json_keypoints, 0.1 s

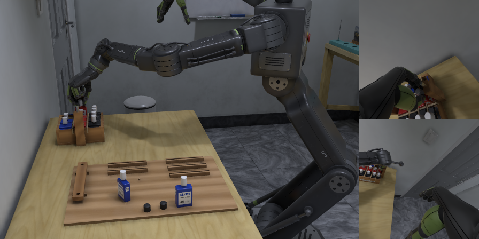R 424 52 386, 0 0 -100, 100 0 0, 96, tips 15 -12 123, 21 106 124, 4 106 125, -13 107 122, -28 104 102. L 685 327 110, 2 0 -100, -77 -64 -2, 8, tips 15 -37 124, 24 -59 125, 6 -60 124, -10 -43 55, -22 -42 50. Base. Camera -165 1526 611, 33 -87 -37, -93 -36 0
{"right": {"points": [424.2, 52.1, 505.6, 366.0, 51.9, 385.7, 482.0, 51.9, 385.5], "thumb": [15.0, -12.0, 123.1], "index": [21.1, 105.7, 124.2], "middle": [4.0, 106.3, 125.3], "ring": [-12.5, 106.7, 121.6], "little": [-28.1, 104.4, 102.2]}, "left": {"points": [682.5, 326.6, 230.4, 674.9, 318.2, 110.1, 696.0, 335.9, 110.7], "thumb": [15.2, -36.8, 123.8], "index": [23.9, -58.6, 125.0], "middle": [6.2, -60.1, 124.4], "ring": [-9.8, -43.4, 55.5], "little": [-22.0, -41.6, 50.4]}, "base": [0.0, 0.0, 0.000]}

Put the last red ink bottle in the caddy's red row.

{"right": {"points": [424.2, 51.9, 505.6, 365.9, 51.7, 385.7, 481.9, 51.7, 385.5], "thumb": [14.9, -12.0, 123.1]}, "left": {"points": [682.2, 325.9, 224.7, 677.6, 320.0, 104.6, 692.9, 332.8, 105.0], "thumb": [16.1, -46.6, 120.7], "index": [23.0, -54.7, 123.7], "middle": [5.9, -55.2, 122.1], "ring": [-9.9, -43.6, 55.4], "little": [-21.4, -41.3, 50.7]}, "base": [0.1, 0.0, 0.000]}
